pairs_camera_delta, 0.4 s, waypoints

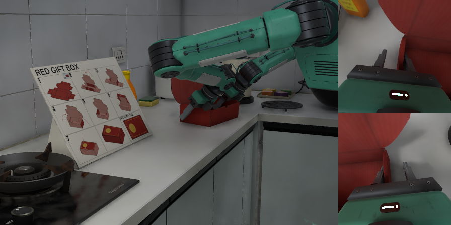R 212 -28 1980, -52 63 58, 56 -26 79, 48. L 69 13 1786, -59 66 47, 58 -5 81, 47. Base. Camera 400, 0 -98 -20

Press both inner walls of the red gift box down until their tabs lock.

R: position x=+2 y=+6 z=+9 rotation rx=+1.3 ry=+1.1 rz=-0.4 grip=-4 | L: position x=-3 y=+8 z=-2 rotation rx=-0.3 ry=-0.2 rz=+0.7 grip=-2 | base forward=+0 left=+0 turn_left=+0.0
